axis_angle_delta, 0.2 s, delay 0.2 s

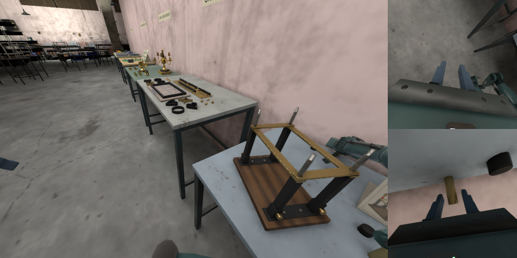R 472 -838 47, 37 -76 -53, 90 43 0, 43. L 406 399 258, 40 -14 -90, -33 -94 0, 31. Base. Head -10 34. Camera 117 -15 503, 82 -14 -56, -17 -98 0

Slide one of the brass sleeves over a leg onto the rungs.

right position: 0.0 0.0 0.0; gripper: 0.5
left position: 0.0 0.0 0.0
base: 0.0 0.0 0.0
head: 0.1 0.1
